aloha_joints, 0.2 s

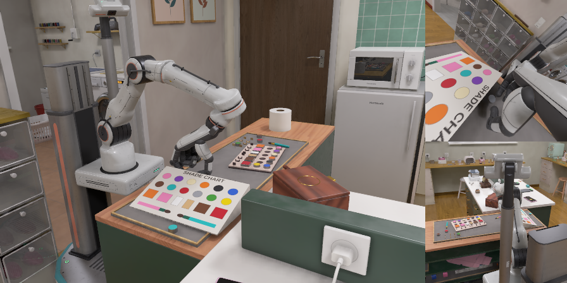R joints 13 33 74 -63 137 110, 546 -174 33, 1 0 -100, -100 -9 0, 16, tips 24 40 155, 24 93 157, 9 62 105, -14 57 93, -30 55 84. Torso joints 330. Base. Camera 1099 -1121 535, -42 85 -33, 90 43 -4
[0.223, 0.580, 1.297, -1.104, 2.391, 1.922, 0.12, 0.024, 0.040, 0.155, 0.024, 0.093, 0.157, 0.009, 0.062, 0.105, -0.014, 0.057, 0.093, -0.030, 0.055, 0.084, 0.330, 0.000, 0.000, 0.000]

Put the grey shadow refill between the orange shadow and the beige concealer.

[0.254, 0.588, 1.292, -1.087, 2.411, 1.953, 0.12, 0.024, 0.040, 0.155, 0.024, 0.093, 0.157, 0.009, 0.061, 0.105, -0.014, 0.057, 0.093, -0.030, 0.055, 0.084, 0.330, 0.000, 0.000, 0.000]
